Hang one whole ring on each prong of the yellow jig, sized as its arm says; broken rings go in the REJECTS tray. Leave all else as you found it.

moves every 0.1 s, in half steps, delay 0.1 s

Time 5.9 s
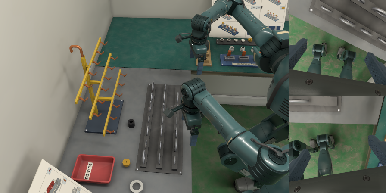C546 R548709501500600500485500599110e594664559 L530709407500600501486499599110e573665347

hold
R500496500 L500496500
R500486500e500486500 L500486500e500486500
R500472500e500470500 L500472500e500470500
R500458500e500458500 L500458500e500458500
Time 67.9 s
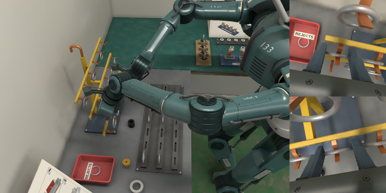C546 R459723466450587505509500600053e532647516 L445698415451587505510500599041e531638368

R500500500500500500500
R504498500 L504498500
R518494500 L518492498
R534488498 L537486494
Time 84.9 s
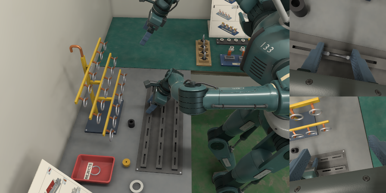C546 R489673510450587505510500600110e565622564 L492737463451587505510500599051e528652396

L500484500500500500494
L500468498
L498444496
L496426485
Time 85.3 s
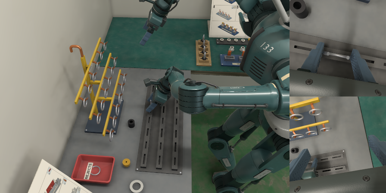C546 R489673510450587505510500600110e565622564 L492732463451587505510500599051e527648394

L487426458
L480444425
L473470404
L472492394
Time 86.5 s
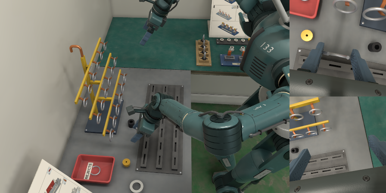C546 R489673510450587505510500600110e565622564 L477718406450587506510499599051e542636346

L456502405e531518455
L444500421e519524472
L442502447
L446502476
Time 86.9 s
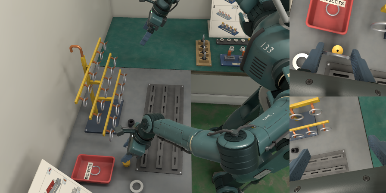C546 R489672510450587505510500600110e565622564 L467719387451587506510499599051e545640340

L468502494498500502500
L488500499
hold
hold
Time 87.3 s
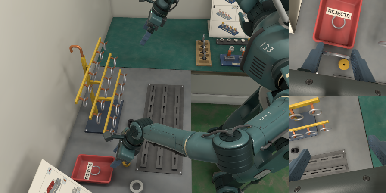C546 R489673510450587505510500600110e565622564 L462719385450587505510500599051e544641342

hold
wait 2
L502500500
hold
hold
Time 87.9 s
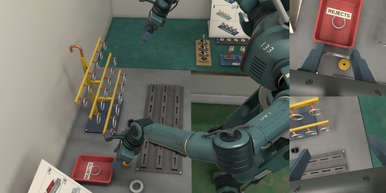C546 R489673510450587505510500600110e565622564 L462719385450586505510500599051e544641342

hold
L478510502500500498500
L458522501500500496500
L445538502501500494500
L448550500499500494500
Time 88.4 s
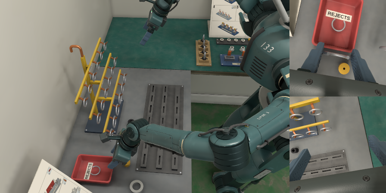C546 R489673510450587505510500600110e565622564 L456722385452588505510500599051e540645348

L460558499499500494500
L474560501499500494500
L488546501
L496528500500500500510
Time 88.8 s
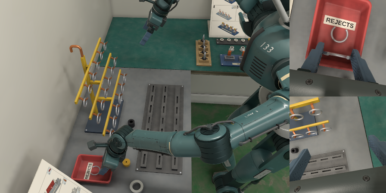C546 R489673510450587505510500600110e565622564 L449733385456590505510500599051e535652356

L500510500500500500507
hold
L500500500
L500496498
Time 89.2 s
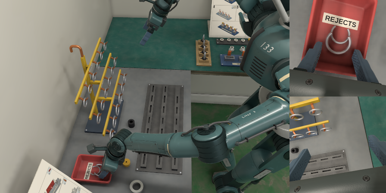C546 R489673510450587505510500600110e565622564 L448737385457590505510500599058e535655358

L504482498
L510462497
L518438498500500502500
L528422497500500504540
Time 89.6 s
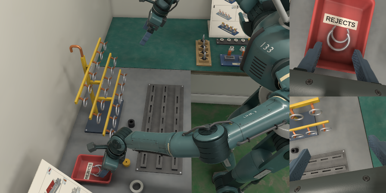C546 R489673510450587505510500600110e565622564 L449733385457590505510500599058e536652355

L549426497502500504540e532436447
L571442496502500502540e541442442
L587466498502500502540e549464437
L597482497500500502534e551476441
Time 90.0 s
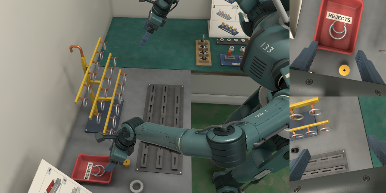C546 R489673510450587505510500600110e565622564 L459718385454589505510500599076e542640345

L593476496500500502500e552482446
L581462495500500502500e554482450
L563458495502500504500
L545466495
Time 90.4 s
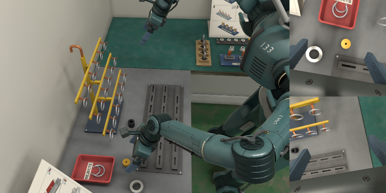C546 R489673510450587505510500600110e565622564 L478712384452587505510500599110e553636333

L523482497
L506494499
hold
hold
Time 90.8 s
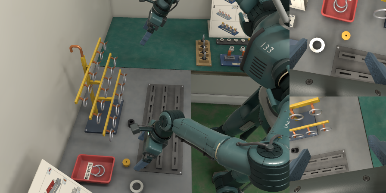C546 R489673510450587505510500600110e566622564 L484707383451587506510499599110e559634329

hold
hold
hold
hold
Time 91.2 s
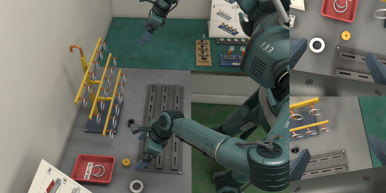C546 R489673510450587505510500600110e565622564 L484707383451587506510499599110e559634329

hold
hold
hold
hold
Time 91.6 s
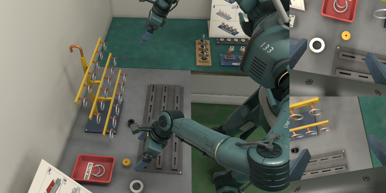C546 R489673510450587505510500600110e565622564 L484707383451587506510499599110e559634329

done
